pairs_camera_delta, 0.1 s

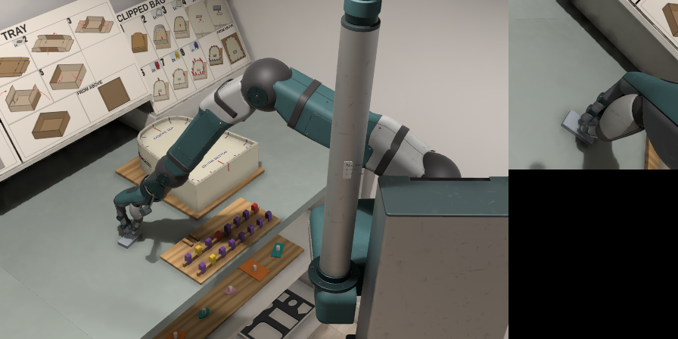R -297 142 1694, -7 83 56, -85 -34 41, 0, tips 15 39 125, 21 53 126, 4 54 125. Base. Camera 1979, 1 -80 -60

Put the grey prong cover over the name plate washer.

rotation rx=+0.1 ry=+0.1 rz=+0.0 grip=+21 thumb thumb_x=-1 thumb_y=-23 thumb_z=+3 index index_x=-1 index_y=+28 index_z=+3 middle middle_x=+1 middle_y=-13 middle_z=-20 | base forward=+0 left=+0 turn_left=+0.0
